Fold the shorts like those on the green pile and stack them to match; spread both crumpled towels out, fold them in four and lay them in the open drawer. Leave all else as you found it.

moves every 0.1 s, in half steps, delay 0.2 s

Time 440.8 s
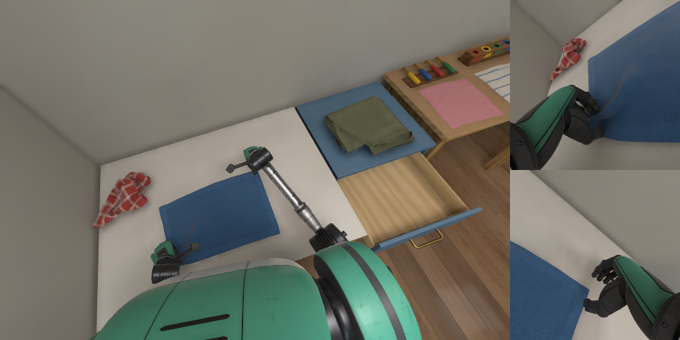C559 R479711383500600500468500595047t515516624i521578625m504578626r487578622l473580610e540683296 L409724298499600500565500424032t515476624i521431625m504427625r487434622l472432609e427687194

Lt497520500i500482501r501484502l503489500
Li500482501m500486501r501484501l503490500
Li500487499m500490499r500485500l501494500
Li500492499r499487498l500495500
Ll499495500
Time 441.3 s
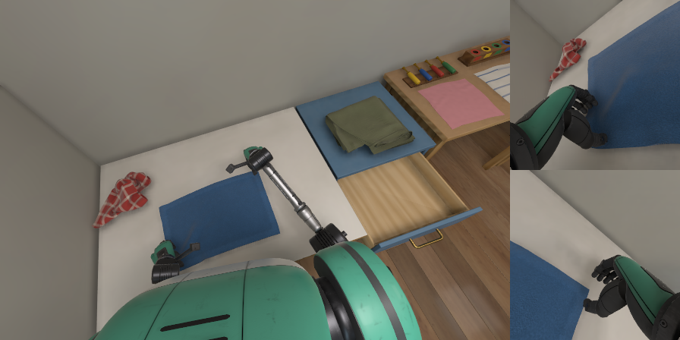C559 R479711383500600500468500595047t515516624i521578625m504578626r487578622l473580610e540683296 L409724298499600500565500424064t512494624i521415627m504413626r488419623l475421609e427687194

Ll499495499
Lr500499500l499495499
Ll499495499
Ll500497500
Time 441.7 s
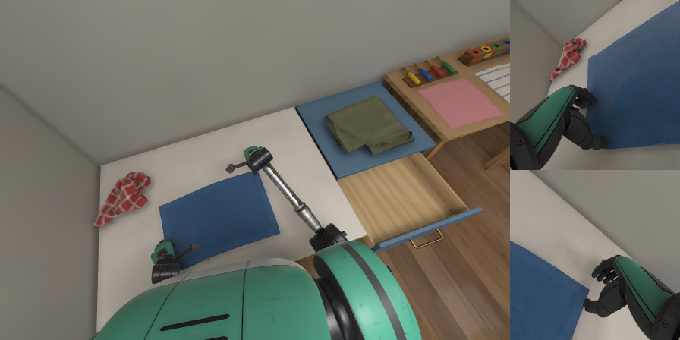C559 R479711383500600500468500595047t515516624i521578625m504578626r487578622l473580610e540683296 L409724298499600500565500424074t512496624i521407626m504407625r487406621l474414609e427687194

Ll500497499
Ll499496499
Rt500503500i500497500m500497500r500497500l500499500 L500498500t503498500i500502500m500503500r500503500l499504501
Rt500505500i500495500m500495500r500495500l500497500 L500486500t503492500i500508500m500509500r500509500l499509501
